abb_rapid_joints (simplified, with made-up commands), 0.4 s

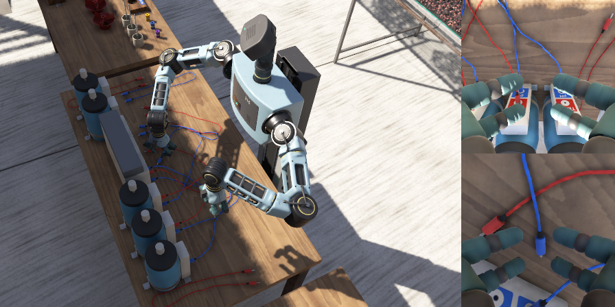R joints 56 45 -78 107 -116 85 111, 423 -159 37, 0 0 -100, -63 77 0, 26, tips 19 -21 109, 19 21 109, -19 21 109, -19 -21 109. L joints 56 71 -42 125 -90 108 139, 382 290 242, 0 0 -100, 0 100 0, 26, tips 19 21 109, 19 -21 109, -19 -21 109, -19 21 109. Torso joints 724. Base. Camera 748 1001 1626, -30 -52 -80, -89 45 5
T_ROB_R: MoveAbsJ [55.9,45.1,-77.8,107.0,-116.2,84.7,111.1], v10, fine, tool0;
T_ROB_R: g_MoveTo 26.2;
T_ROB_R: Set_thumb [18.6,-21.2,109.0];
T_ROB_R: Set_index [18.6,21.1,109.3];
T_ROB_R: Set_middle [-18.6,21.1,109.2];
T_ROB_R: Set_ring [-18.6,-21.4,109.1];
T_ROB_L: MoveAbsJ [55.5,71.5,-42.1,125.1,-90.2,107.8,139.1], v10, fine, tool0;
T_ROB_L: g_MoveTo 25.9;
T_ROB_L: Set_thumb [18.6,20.9,109.3];
T_ROB_L: Set_index [18.6,-21.2,109.2];
T_ROB_L: Set_middle [-18.6,-21.2,109.4];
T_ROB_L: Set_ring [-18.6,21.2,109.3];
Set_torso [723.9];
Set_base [0.0,0.0,0.0];

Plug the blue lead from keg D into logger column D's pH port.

T_ROB_R: MoveAbsJ [55.7,44.9,-78.0,106.7,-116.7,84.3,111.2], v10, fine, tool0;
T_ROB_R: g_MoveTo 26.0;
T_ROB_R: Set_thumb [18.6,-21.5,109.2];
T_ROB_R: Set_index [18.6,21.0,109.4];
T_ROB_R: Set_middle [-18.6,21.0,109.3];
T_ROB_R: Set_ring [-18.6,-21.9,108.9];
T_ROB_L: g_MoveTo 26.1;
T_ROB_L: Set_thumb [18.6,21.2,109.4];
T_ROB_L: Set_index [18.6,-21.6,109.1];
T_ROB_L: Set_middle [-18.6,-21.1,109.5];
T_ROB_L: Set_ring [-18.6,21.3,109.4];
